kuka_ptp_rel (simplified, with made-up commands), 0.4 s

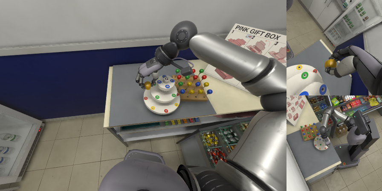R joints 111 38 92 104 -46 -72 -41, 383 36 196, 0 0 -100, -30 95 0, 21, tips 12 21 105, 20 54 106, 4 56 105, -8 35 48. Torso joints 712. Base. Head 9 56. Camera 121 10 513, 55 9 -83, 16 -99 0

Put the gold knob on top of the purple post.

PTP_REL {A1 -0.29, A2 -2.98, A3 3.82, A4 -16.14, A5 4.86, A6 -20.15, A7 -18.25}
GRIP(6.5)
SET_torso({t1 -1.2})
